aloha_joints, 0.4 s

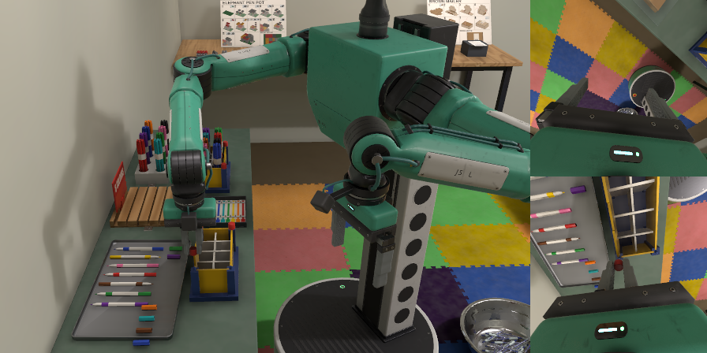R joints 89 -4 -102 68 -87 78 5, 607 138 144, 0 0 -100, -92 39 0, 17. L joints 132 89 -118 113 96 -102 25, 436 517 320, 0 0 -100, 0 -100 0, 110. Torso joints 653. Base. Camera 879 1067 850, -39 -79 -48, -90 44 0
[2.300, 1.546, -2.063, 1.979, 1.681, -1.780, 0.440, 1.00, 1.548, -0.071, -1.780, 1.179, -1.517, 1.369, 0.079, 0.15, 0.653, 0.000, 0.000, 0.000]

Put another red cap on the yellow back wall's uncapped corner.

[2.300, 1.546, -2.063, 1.980, 1.681, -1.780, 0.440, 1.00, 1.539, -0.095, -1.781, 1.140, -1.517, 1.370, 0.074, 0.00, 0.653, 0.000, 0.000, 0.000]
